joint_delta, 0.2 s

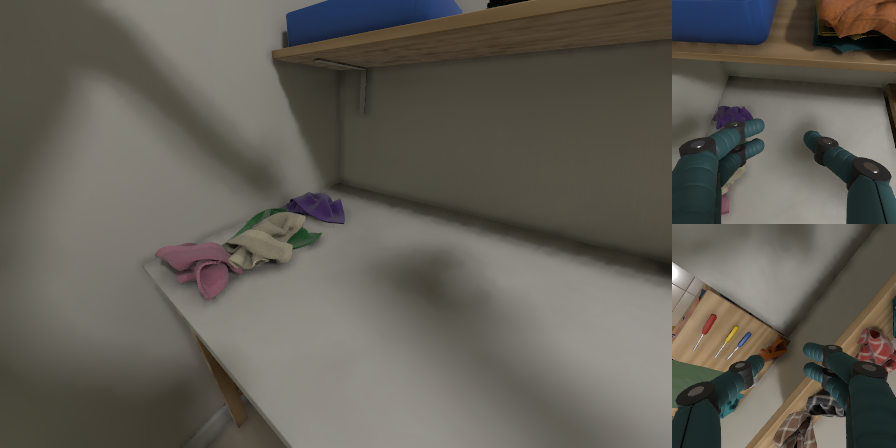R joints 82 80 -29 116 90 -98 16, 458 -265 1220, 55 10 -83, 62 62 48, 40, tips 0 -29 145, 12 28 147, -12 28 147. L joints 108 65 -61 115 -103 97 -18, 496 165 1219, 65 9 -75, 4 -100 -8, 40, tips 0 29 146, 12 -28 147, -12 -28 146. Torso joints 483. Base. Head 34 29. Camera 183 51 1066, 72 50 -48, 57 -82 0

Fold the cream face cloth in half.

R498490488490507487430501t500500500i500500500m500500500 L480505486507499505490501t500500500i500500500m500500500 B500500500 E499500
